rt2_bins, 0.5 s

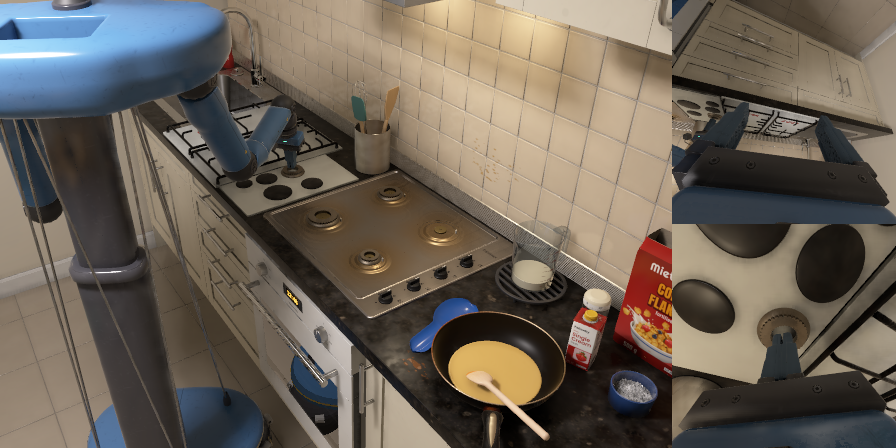R 571 -412 45, 16 -6 -98, 37 93 0, 2. L 464 224 198, 45 -42 -79, 73 68 5, 94. Base. Camera -1376 -499 1066, 84 -2 -55, -4 -100 -2

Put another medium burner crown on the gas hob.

0 130 127 116 128 128 128 197 128 128 128 128 128 128 0 128 128 128
